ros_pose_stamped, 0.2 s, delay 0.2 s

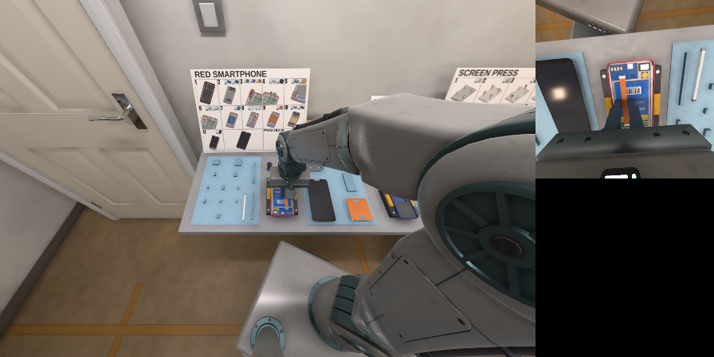R 286 257 35, 0 0 -100, -44 90 0, 12. Base. Head 26 55. Camera -12 182 552, 52 25 -82, 44 -90 0
pose: {position: {x: 0.2861, y: 0.2572, z: 0.0354}, orientation: {x: -0.223, y: 0.975, z: 0.000, w: 0.001}}
gripper: {position: 0.0123}
base: {forward: 0.0000, left: 0.0000, turn_left: 0.000}
head: {pan: 0.452, tilt: 0.959}

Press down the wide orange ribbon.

pose: {position: {x: 0.2839, y: 0.2618, z: 0.0392}, orientation: {x: -0.224, y: 0.975, z: 0.000, w: 0.001}}
base: {forward: -0.0002, left: 0.0001, turn_left: 0.000}
